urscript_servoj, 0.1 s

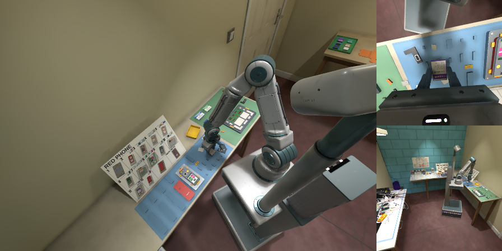R joints -3 28 39 139 -45 25 63, 318 199 71, 0 0 -100, -31 95 0, 38. Torso joints 530. Base. Camera -121 480 985, 58 -21 -79, -43 -90 -8
servoj([-0.0474, 0.4895, 0.6859, 2.4314, -0.7832, 0.4395, 1.0914])
rq_move(168)
set_torso([0.530])
set_base([0.000, 0.000, 0.0000])

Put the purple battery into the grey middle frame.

servoj([-0.2374, 0.5192, 0.6899, 2.3777, -0.7605, 0.4707, 1.2124])
rq_move(173)
set_base([0.000, 0.000, -0.0003])
